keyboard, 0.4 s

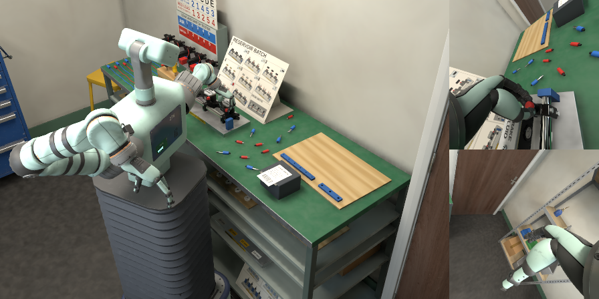R -205 779 854, 0 100 0, 88 0 -47, 81, tips 13 -10 103, 18 89 104, 3 90 105. L -41 1177 1857, 0 100 -1, -98 0 19, 12, tips 13 -25 105, 20 -49 106, 5 -50 105. Base. Camera 1284, -3 60 80, 100 4 0

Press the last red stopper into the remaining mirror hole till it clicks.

L> a1 r4 x12 thumb 0 -3 -1 index 0 1 -1 middle -1 1 -1
